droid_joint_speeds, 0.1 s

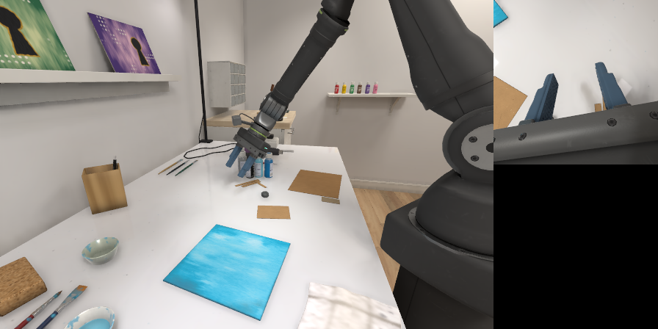R joints 78 39 100 55 37 41, 237 -501 854, 54 -14 -83, 19 -94 28, 52. Camera 550 113 1116, -47 -81 -34, -86 50 -1

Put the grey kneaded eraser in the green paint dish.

[0.43, 0.03, 0.28, 0.47, 0.28, -0.22, 0.53]
